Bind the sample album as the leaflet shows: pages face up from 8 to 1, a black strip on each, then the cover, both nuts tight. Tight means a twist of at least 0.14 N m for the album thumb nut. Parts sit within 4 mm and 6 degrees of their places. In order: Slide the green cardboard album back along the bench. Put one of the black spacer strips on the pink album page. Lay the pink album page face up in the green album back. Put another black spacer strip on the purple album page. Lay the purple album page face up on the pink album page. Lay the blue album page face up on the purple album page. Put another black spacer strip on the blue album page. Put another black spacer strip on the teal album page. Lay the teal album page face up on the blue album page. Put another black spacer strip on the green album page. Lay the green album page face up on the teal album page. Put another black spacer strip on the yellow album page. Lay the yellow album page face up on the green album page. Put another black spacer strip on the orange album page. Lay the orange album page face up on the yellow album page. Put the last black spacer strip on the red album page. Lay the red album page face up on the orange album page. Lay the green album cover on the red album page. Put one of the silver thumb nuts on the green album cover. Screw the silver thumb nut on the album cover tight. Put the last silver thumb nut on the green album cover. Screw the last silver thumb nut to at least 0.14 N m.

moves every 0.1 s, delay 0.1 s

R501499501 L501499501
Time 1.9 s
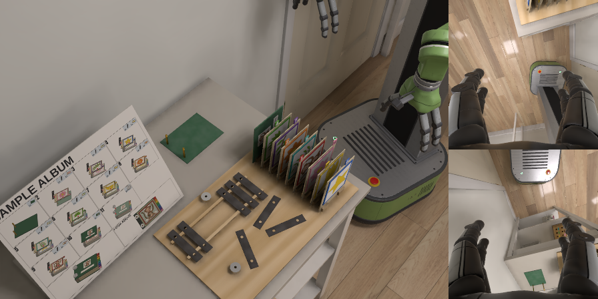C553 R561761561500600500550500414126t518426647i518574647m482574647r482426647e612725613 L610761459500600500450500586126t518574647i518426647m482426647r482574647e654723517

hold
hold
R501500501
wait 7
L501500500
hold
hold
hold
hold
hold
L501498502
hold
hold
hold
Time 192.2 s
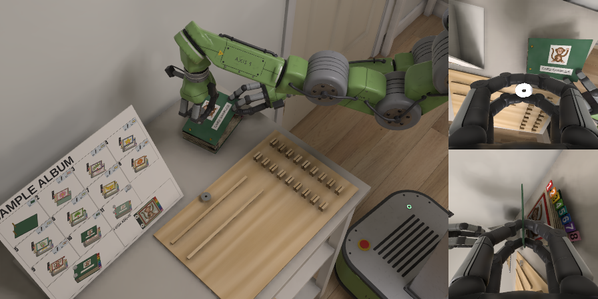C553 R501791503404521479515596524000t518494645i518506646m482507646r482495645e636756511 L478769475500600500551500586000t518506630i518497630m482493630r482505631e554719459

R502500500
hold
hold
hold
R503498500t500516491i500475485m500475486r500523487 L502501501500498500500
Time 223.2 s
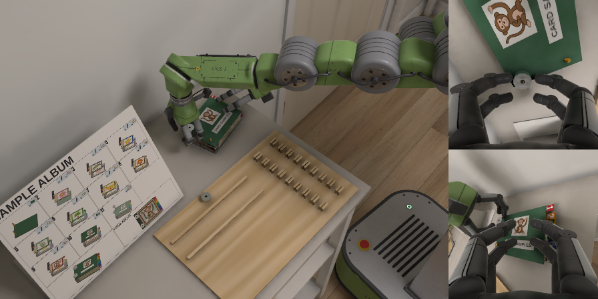C553 R495793506416554489528560575022t518481647i518519646m482519646r482481646e622739510 L466802485500600500555500416032t518524631i518476631m482476631r482525631e538715466

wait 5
Rm500514504
hold
hold
R502498500500500500500
Rm500515503e500503500 Le497491501
Re502509500 L503498499
Rm500509501e503517500 Le495485501
Rm500508501e503520500 Le497492501
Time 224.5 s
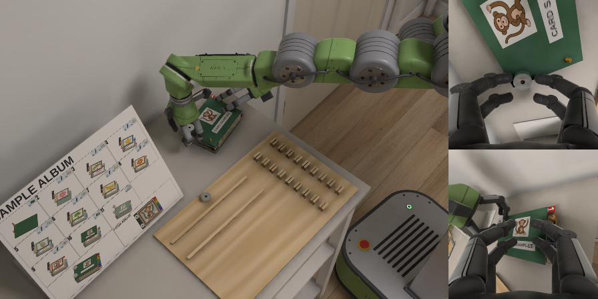C553 R495792506416554489528560575022t518481647i518519646m482524649r482481646e623741510 L466802485500600500554500416032t518524631i518476631m482476631r482525631e537711466

Rm500507500e503522500 Le498496501
R503502500m500506500e502523500 Le498499500
Rm500505500e501522500 Le500502500
Rm500504501e501521500 Le501505500
Rm500504501e500519500 Le501507500
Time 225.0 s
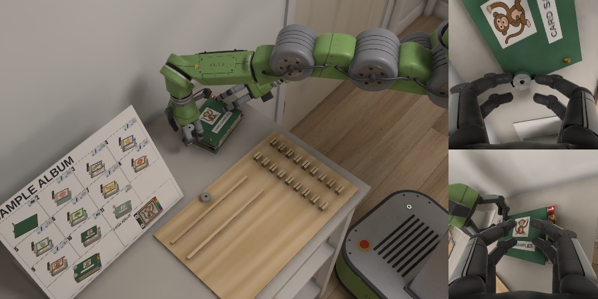C553 R495792506416554489528560575022t518481647i518519646m482523647r482481646e625753510 L467802485500600500555500416032t518524631i518476631m482476631r482525631e535707467

Rm500503501e499517500 Le501509500
Rm500502500e499513500 L502499500e501510500
R503502500e499509500 Le500510500
Rm500501500e499505500 L502500500e499510500
Le499508500
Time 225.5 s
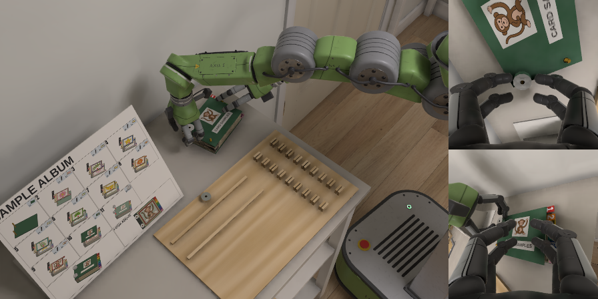C553 R495793506416554489528559575022t518481647i518519646m482522647r482481646e625761510 L467802485500600500554500416032t518524631i518476631m482476631r482525631e536709466

Rm500501501
Rm500501501
Rm500501501
R502500499m500501501
Rm500501501
hold
Rm500501500
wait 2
